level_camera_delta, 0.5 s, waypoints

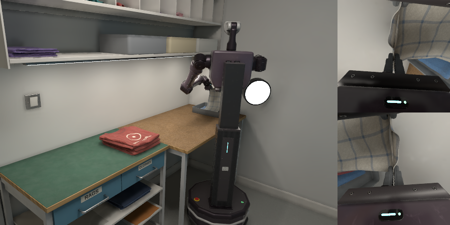R 554 461 2494, 47 50 72, 27 -87 42, 3. L 459 460 2556, 47 50 73, -27 86 -42, 4. Base. Camera 1517, 1 28 96, 100 -3 0

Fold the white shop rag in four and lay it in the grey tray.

R510501513500501500498 L510500514500501500499 B500500500
